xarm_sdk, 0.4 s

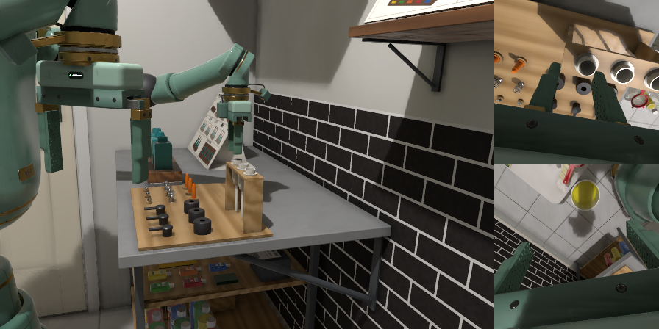R 386 -315 257, -1 -1 -100, -94 34 0, 110. L 569 200 180, 0 0 -100, 25 -97 0, 38. Base. Camera 536 -784 375, 6 97 -23, 100 -6 3
right.set_servo_cartesian([385.7, -315.0, 256.6, 179.8, -0.4, -110.0])
right.set_gripper_position(850)
left.set_servo_cartesian([569.1, 200.4, 180.3, -179.9, 0.0, 14.8])
left.set_gripper_position(291)
base.move(0.0, 0.0, 0.0)

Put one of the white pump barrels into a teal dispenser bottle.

right.set_servo_cartesian([385.2, -314.2, 256.9, 179.8, -0.3, -110.0])
left.set_servo_cartesian([576.9, 189.6, 179.8, -180.2, -0.6, 14.9])
